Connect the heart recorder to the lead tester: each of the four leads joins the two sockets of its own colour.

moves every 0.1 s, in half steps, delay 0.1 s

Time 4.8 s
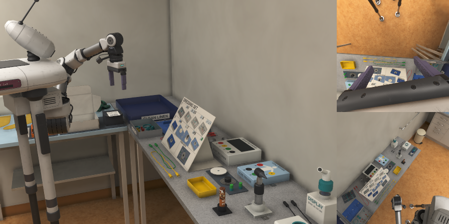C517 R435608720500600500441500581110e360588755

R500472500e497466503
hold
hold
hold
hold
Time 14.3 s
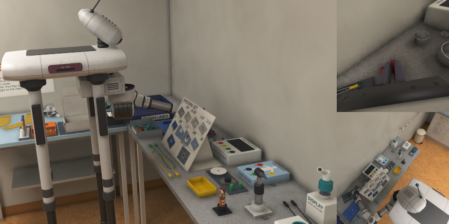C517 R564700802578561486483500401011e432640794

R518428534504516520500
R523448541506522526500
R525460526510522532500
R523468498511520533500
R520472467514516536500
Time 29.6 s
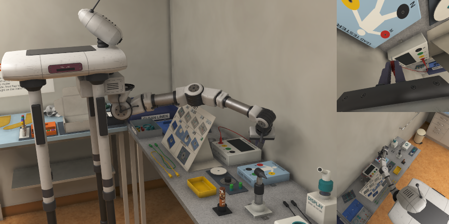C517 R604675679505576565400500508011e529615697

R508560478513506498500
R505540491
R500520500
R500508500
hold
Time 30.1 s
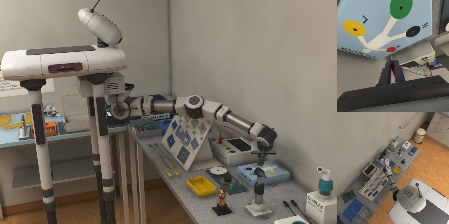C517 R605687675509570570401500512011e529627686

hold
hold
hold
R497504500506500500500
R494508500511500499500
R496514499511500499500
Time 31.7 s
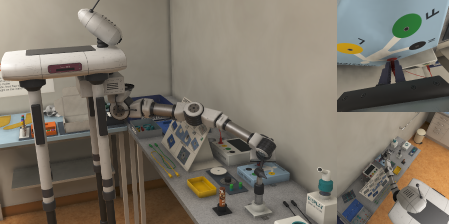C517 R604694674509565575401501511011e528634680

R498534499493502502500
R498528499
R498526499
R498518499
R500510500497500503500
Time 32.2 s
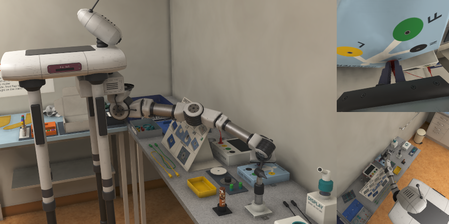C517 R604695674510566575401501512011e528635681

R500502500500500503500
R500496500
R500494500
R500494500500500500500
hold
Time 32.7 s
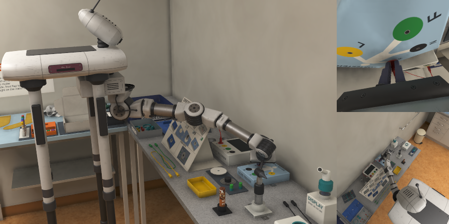C517 R604695674509566575401500512011e528634681

hold
R500494500503500500511
hold
hold
R498498499500500500500
R497498495
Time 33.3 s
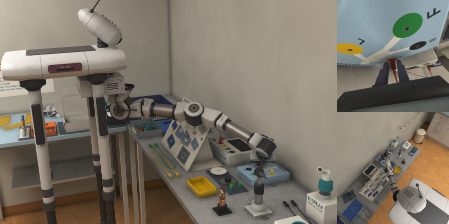C517 R605694674509565575401500512022e528634681

R496490489
R495474478497498500500
R494460464492496501500
R488458461482492503500
R483466470472488502500
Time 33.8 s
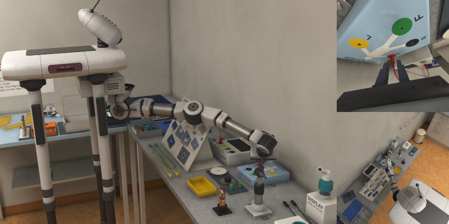C517 R603688668507570571400500509022e527630678

R473470482467484501506
R459462486466484500500
R442448488465484501500
R428436489465484501500e503432618
R424432491464484499500
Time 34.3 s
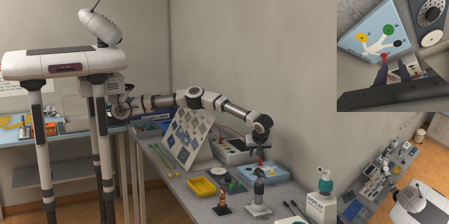C517 R592676664499587549400500497028e529615699

R426436492466482497500
R433442493467482498500
R441450492470484498500
R454460495477486499500
R469474497484490500500
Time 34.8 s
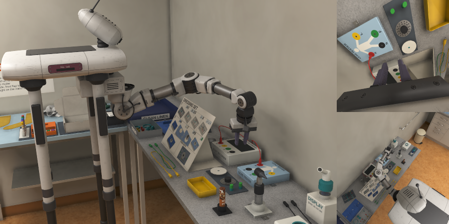C517 R577663662497596526401501485028e526605719

R483486499492494501500
R494496498
hold
hold
hold
hold
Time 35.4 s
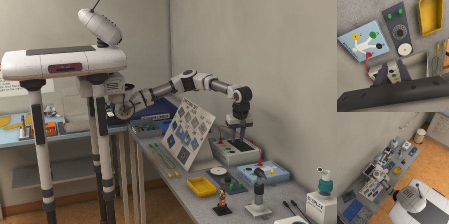C517 R574661662496598521402500481028e525603724

hold
R499500502 B499499500
R500500503
R499500504 B499498500
R499500504 B500498500
R499500507 B500497500
R499500507 B500496500
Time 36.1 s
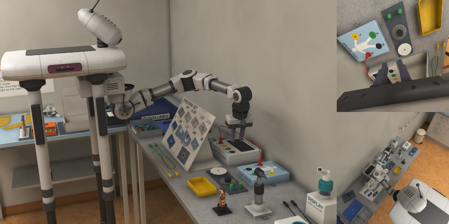C517 R573661662496598521402500481028e524603724

R498500509 B499496500
R498500509 B499495500
R498500509 B499495500
R498500512 B499494500
R500500513 B499494500
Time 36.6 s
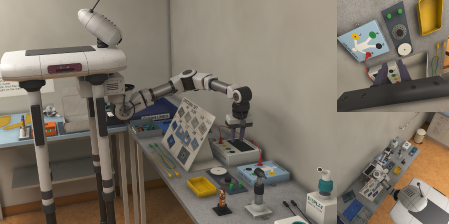C517 R573661662496598521402500481028e524603724

R498498514 B499493500
R497500513 B499493500
R497500516 B499492500
R496500517 B499492500
R497498519 B499491500
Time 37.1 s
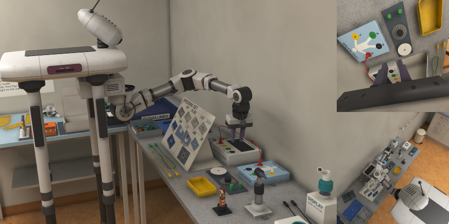C517 R573661662496598521402500481028e524603724

R496500517 B499491500
R497500519 B498490500
R496500520 B498490500
R498500521 B498489500
R496500523 B499489500
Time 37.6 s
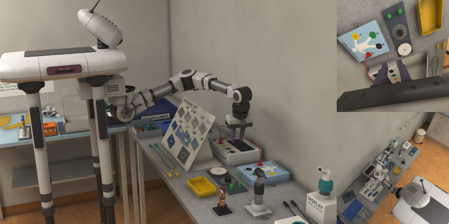C517 R573661662496598521402500481028e523602723

R496500523 B498488500
R496500523 B498488500
R495500525 B498488500
R494500526497500500500 B498487500
R497500529 B498487500
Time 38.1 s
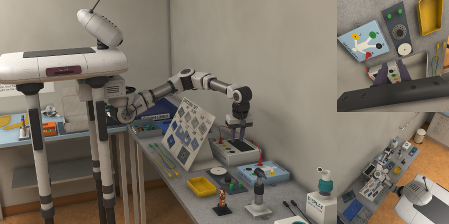C517 R573661662496598521402500481028e521602722

R497500529500500500500 B498486500
R495500527 B498486500
R494500529 B498485500
R495500530 B498485500
R494500529 B497485500
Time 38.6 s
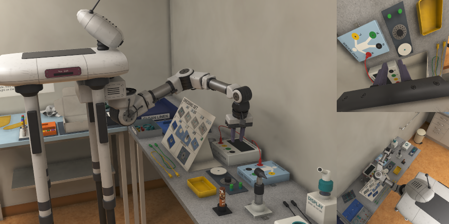C517 R574661662496598521402500481028e520601721

R495500530 B497485500
R494500532 B497484500
R494500532 B498484500
R496500533 B498483500
R494500535 B498483500
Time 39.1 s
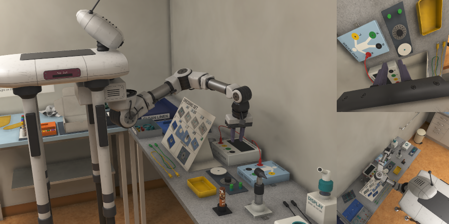C517 R573661662496598521402500481028e518601720

R494500535 B497483500
R493500533 B497483500
R494500535 B497483500
R495500537 B497482500
R493500536 B497482500
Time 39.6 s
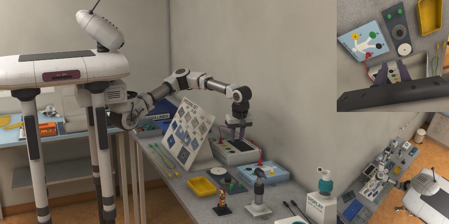C517 R574661662496598521402500481028e514600716

R493500536 B497482500
R493500536 B497482500
R495500537 B497482500
R493500536 B498481500
R493500536 B498481500
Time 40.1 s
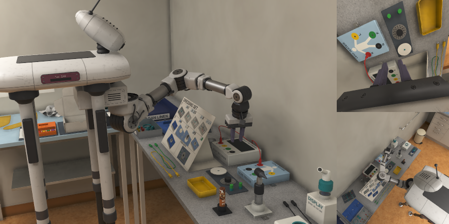C517 R573661662496598521402500481028e511600713

R495500537 B497481500
R495500537 B497481500
R492498538 B497481500
R493500539 B497481500
R493502539 B497481500
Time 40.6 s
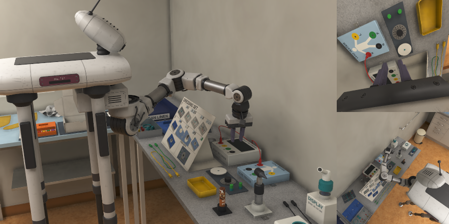C517 R573661662496598521402500481028e508600710

R493500539 B497481500
R493500539 B497481500
R495500537 B497481500
R493500539 B497481500
R493500539 B497481500
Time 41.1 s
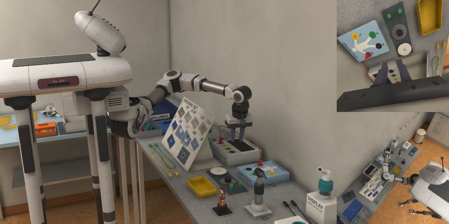C517 R574661662496598521402500481028e504600705

R493500539 B497481500
R493500536499500502500 B497481500
R493500536 B497481500
R492500538 B497481500
R493500539 B497481500
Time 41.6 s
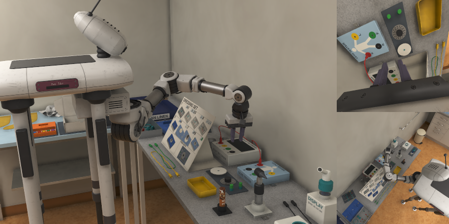C517 R574661662496598520402500481028e500601699

R495500537 B497481500
R495500537 B497481500
R493500536 B497482500
R493500536 B497482500
R493500536 B497482500
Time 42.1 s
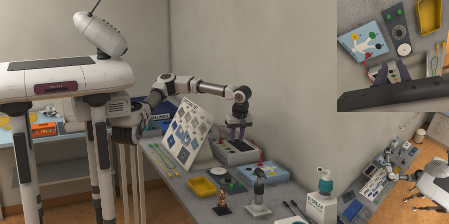C517 R573661662496598520402500481028e495601692

R494500535 B497482500
R494500535 B498483500
R494500535 B498483500
R494500535 B498483500
R494500532 B497483500
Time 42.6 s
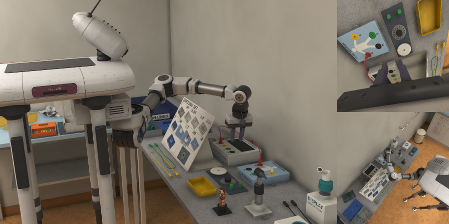C517 R574661662496598521402500481028e493601687

R494500532 B497484500
R493500533 B497484500
R494500535 B498484500
R495500530 B498484500
R497500529 B498485500
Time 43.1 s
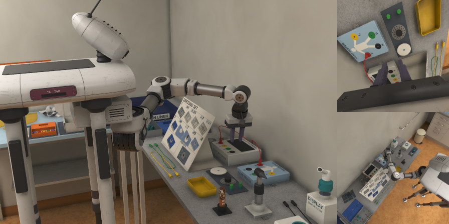C517 R573661663496598520402500481028e491602681

R495500530 B497485500
R494500529 B497486501
R495500527 B498486501
R495500527 B498486500
R495502527 B498487499
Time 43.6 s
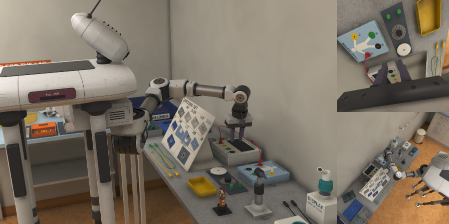C517 R573660663496598521402500481028e489602675

R495502525 B498487500
R495498525 B498488500
R496500526 B498488500
R496500523 B498488500
R495500522 B498489500
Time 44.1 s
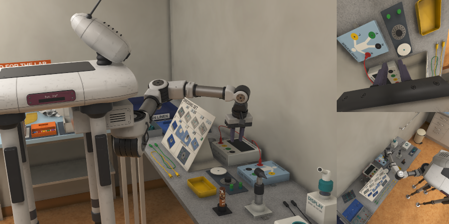C517 R574661663496598521402500481028e487603668

R496500520 B499489500
R496500520 B499490500
R496500520 B499490500
R497500519 B498491500
R497500519 B498491500
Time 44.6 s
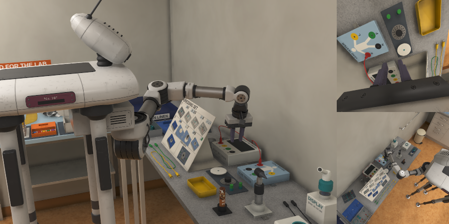C517 R573661662496598521402500481028e486603664

R497500516 B498492500
R498500514 B499492500
R498500514 B499493500
R498500514 B499493500
R497500513 B499494500
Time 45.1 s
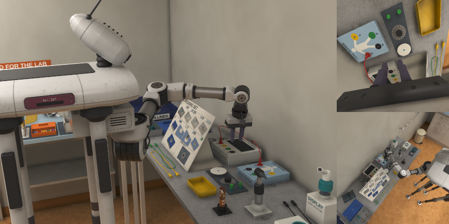C517 R573661663496598521402500481028e486604661

R497500510 B499494500
R498500509 B499495500
R499500507 B500496500
R499500507 B500496500
R499502507 B500497500
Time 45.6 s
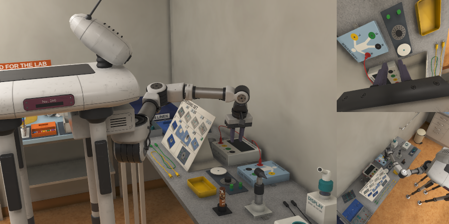C517 R573661662496598521402500481028e486604659

R499502507 B499497500
R499498504 B499498500
R499498504 B499498500
hold
R500500503
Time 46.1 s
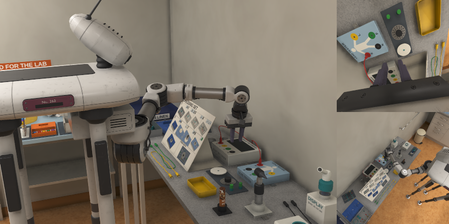C517 R573661662496598521402500481028e486604658

hold
hold
hold
hold
R489500501496498499503
R475502502491496498500
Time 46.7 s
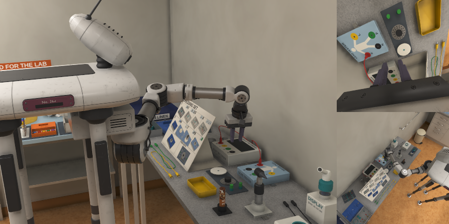C517 R573661663496598520402500481028e485604658

R451502505485492496500
R431504507478490495500
R411506509471486494500
R401508508468484491500
R399508508467484490500
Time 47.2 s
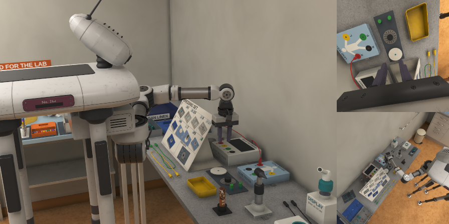C517 R558662664499600503404500473031e470607661

R399508508465484489500
R402514511465486489500
R407522513466486487500
R415534517466488487500
R421544522466488487500
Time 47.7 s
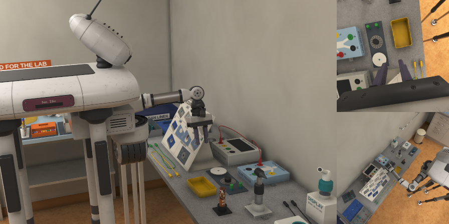C517 R533665667511596476408501460031e441619661

R424554527466488484500
R429558531466488484500
R430560533466488484500
R433560532469490484500
R433562532470490483500
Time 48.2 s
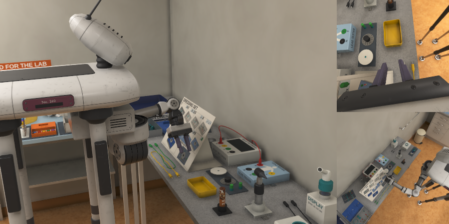C517 R515679674528583451413500451031e424637655

R436560532470490483500
R445562524473490485500
R460560513478492486500
R482548500
R497530495495498496500
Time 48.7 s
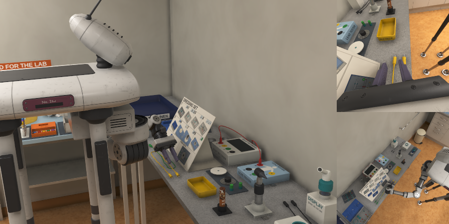C517 R501695680543564437417500444031e418656648

R504514493500500500500
R503508497
hold
hold
hold
R505510494
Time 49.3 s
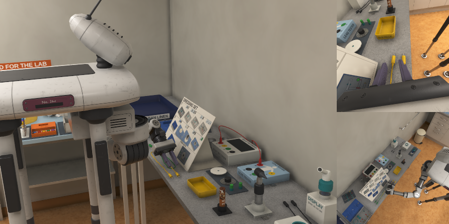C517 R502697679543564437417500444031e418657647

R509520487500502500500
R515532476
R519536471500504500500
R519534471
R515524479
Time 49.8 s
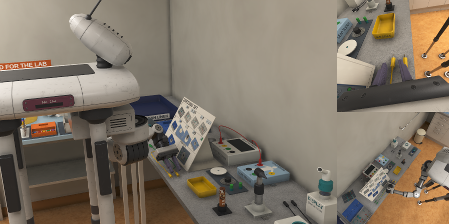C517 R505703675542564436416500446031e418660646

R508512488
R504504495
hold
R501502498500500500469
hold
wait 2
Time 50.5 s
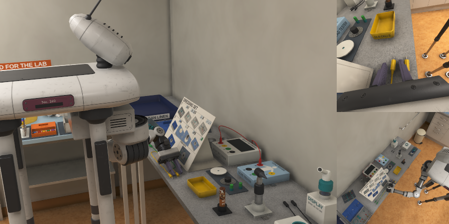C517 R506705673542564436416500445029e418662646

hold
hold
hold
hold
R501490498
R501474498
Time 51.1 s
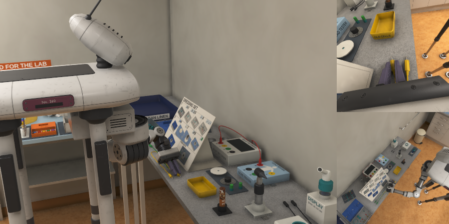C517 R506705673542564436416500446011e418662646

R505446494505500504500
R511426483510500506500
R524422465521498512500
R534430450527498518500
R542438444532498522500
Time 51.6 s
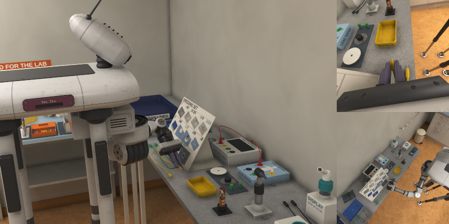C517 R509693669539571441416500445011e415654647

R546442449533498523500
R554448462534498521500
R563454475533498520500
R576462488532498522500e579412543
R582468499533498523500e603408543
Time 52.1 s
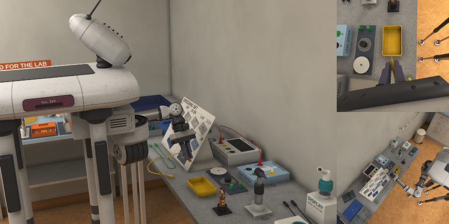C517 R523678658523592467417500444011e425631656

R587472508533500523500
R592474515533500523500
R597476522534498521500
R599480526536498523500
R594482535535498524500
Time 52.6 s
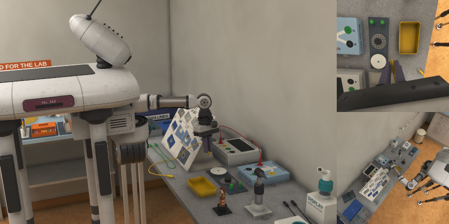C517 R544671660505600492418500443011e450615662

R590482542533500523500
R581484556533500523500
R572486569534498521500
R560490587534498521500
R548496604533498523500
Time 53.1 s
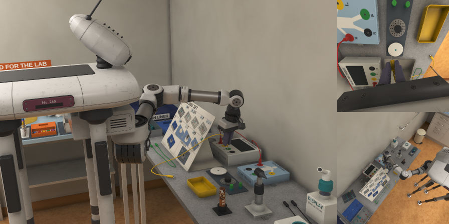C517 R567667673483596523419500441011e489605657

R532502617530498523500
R521506620527498520500
R510510624526500519500
R505514624524500518500
R491526618521500515500
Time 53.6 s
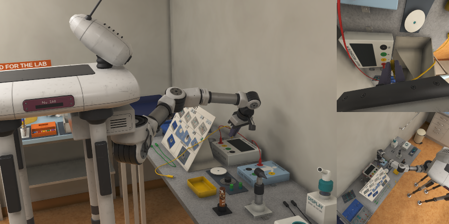C517 R574667702467584544420500440011e509611649

R479538611517500511500
R471554593512502508500
R472564570506502505500
R481560541
R490544518
